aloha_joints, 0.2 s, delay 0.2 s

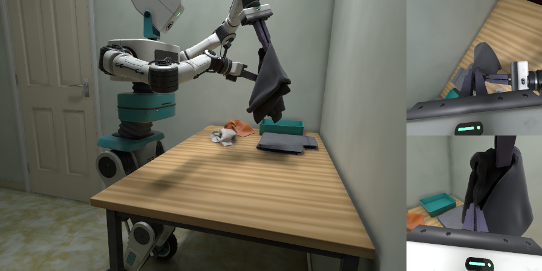R joints 78 25 -75 116 -153 54 59, 541 107 1100, 70 65 -29, 68 -73 0, 4. L joints 121 17 -80 69 92 -101 9, 564 84 1231, 42 -3 -91, -63 -72 -27, 8. Torso joints 342. Base. Camera 758 -1074 1120, -37 90 -22, 92 38 2
[2.112, 0.294, -1.405, 1.206, 1.611, -1.766, 0.164, 0.06, 1.356, 0.432, -1.313, 2.018, -2.678, 0.948, 1.028, 0.03, 0.342, 0.000, 0.000, 0.000]

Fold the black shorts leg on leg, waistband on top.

[2.113, 0.296, -1.403, 1.208, 1.611, -1.766, 0.166, 0.04, 1.356, 0.431, -1.313, 2.019, -2.678, 0.948, 1.028, 0.04, 0.342, 0.000, 0.000, 0.000]
